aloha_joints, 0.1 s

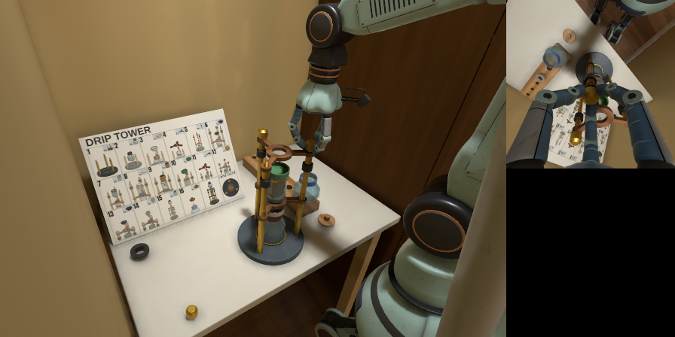R joints 9 -20 124 2 66 -95, 263 -37 318, 0 0 -100, 8 100 0, 20, tips 0 -18 146, 16 8 146, -15 10 146. Torso joints 217. Base. Camera 15 539 659, 48 -67 -56, -80 -60 4
[0.152, -0.355, 2.173, 0.031, 1.148, -1.651, 0.14, 0.000, -0.018, 0.146, 0.016, 0.008, 0.146, -0.015, 0.010, 0.146, 0.217, 0.000, 0.000, 0.000]

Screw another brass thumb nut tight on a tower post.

[0.150, -0.355, 2.173, 0.029, 1.147, -1.151, 0.03, 0.000, -0.005, 0.140, 0.000, 0.001, 0.138, -0.001, 0.000, 0.137, 0.217, 0.000, 0.000, 0.000]
